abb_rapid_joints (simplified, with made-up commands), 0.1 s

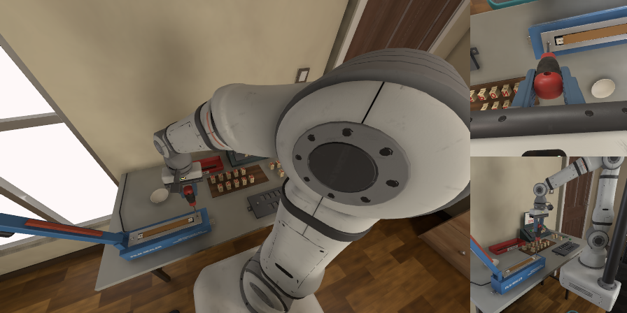R joints -30 -4 127 0 57 -146, 354 169 265, 0 1 -100, 8 100 1, 31. Torso joints 486. Base. Camera 2 123 724, 70 -24 -67, -33 -94 0
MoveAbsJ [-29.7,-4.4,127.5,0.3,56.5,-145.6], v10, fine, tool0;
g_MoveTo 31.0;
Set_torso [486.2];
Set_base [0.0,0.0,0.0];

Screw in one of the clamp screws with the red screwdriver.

MoveAbsJ [-29.7,-3.7,128.0,0.2,55.3,-138.4], v60, fine, tool0;
g_MoveTo 0.2;
Set_base [0.2,0.0,0.0];
